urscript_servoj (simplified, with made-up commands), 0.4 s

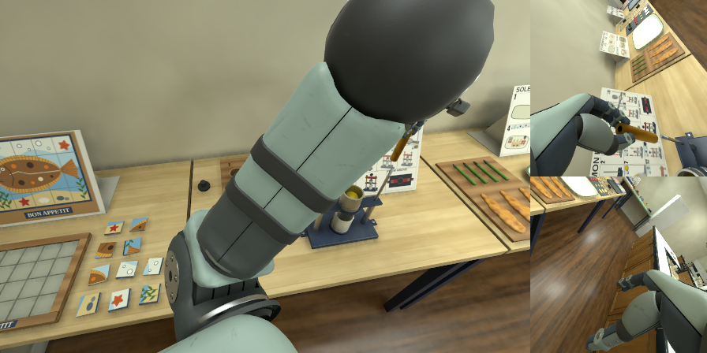R joints 167 21 31 129 52 -10 19, 445 -222 1182, 0 0 -100, 91 -42 0, 81, tips 13 -8 103, 20 86 105, 5 88 106, -9 34 55. L joints 152 -9 -37 92 -31 -25 17, 570 333 1242, 0 0 -100, -97 -26 0, 10, tips 13 -26 105, 20 -49 105, 5 -50 105, -8 -36 47. Torso joints 818. Base. Head 65 46. Camera 89 72 1552, 29 63 -72, 91 -42 0
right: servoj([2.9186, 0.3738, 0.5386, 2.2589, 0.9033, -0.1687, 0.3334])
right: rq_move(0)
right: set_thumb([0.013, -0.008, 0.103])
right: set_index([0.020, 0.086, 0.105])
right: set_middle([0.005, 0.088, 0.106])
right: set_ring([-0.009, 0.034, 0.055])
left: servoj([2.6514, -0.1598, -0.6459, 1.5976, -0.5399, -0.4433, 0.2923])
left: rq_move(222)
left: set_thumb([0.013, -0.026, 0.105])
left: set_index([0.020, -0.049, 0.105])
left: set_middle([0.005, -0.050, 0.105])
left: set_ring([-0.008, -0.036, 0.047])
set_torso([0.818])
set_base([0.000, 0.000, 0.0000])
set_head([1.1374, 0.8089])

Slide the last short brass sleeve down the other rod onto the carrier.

right: servoj([2.9200, 0.3755, 0.5383, 2.2624, 0.9032, -0.1670, 0.3347])
right: set_index([0.020, 0.088, 0.106])
right: set_middle([0.005, 0.088, 0.105])
right: set_ring([-0.009, 0.033, 0.055])
left: servoj([2.6176, -0.1918, -0.6488, 1.6081, -0.5526, -0.4015, 0.3257])
left: rq_move(255)
left: set_thumb([0.014, -0.034, 0.103])
left: set_index([0.020, -0.046, 0.104])
left: set_middle([0.005, -0.045, 0.103])
